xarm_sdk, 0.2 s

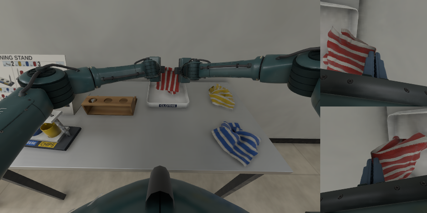R 731 -101 170, 88 16 -44, -44 0 -90, 3. L 734 7 176, 89 -16 -43, 44 0 90, 2. Base. Head 0 43. Camera 112 0 478, 73 0 -68, 0 -100 0
right.set_servo_cartesian([731.3, -100.7, 170.3, -116.1, 4.1, -81.6])
right.set_gripper_position(21)
left.set_servo_cartesian([733.8, 7.4, 176.0, 115.7, 3.8, 81.8])
left.set_gripper_position(16)
base.move(0.0, 0.0, 0.0)
head.move(0.0, 43.0)

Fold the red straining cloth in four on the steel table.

right.set_servo_cartesian([753.0, -101.6, 160.7, -113.1, 3.7, -81.9])
right.set_gripper_position(45)
left.set_servo_cartesian([755.5, 8.3, 165.4, 112.7, 3.9, 82.1])
left.set_gripper_position(0)
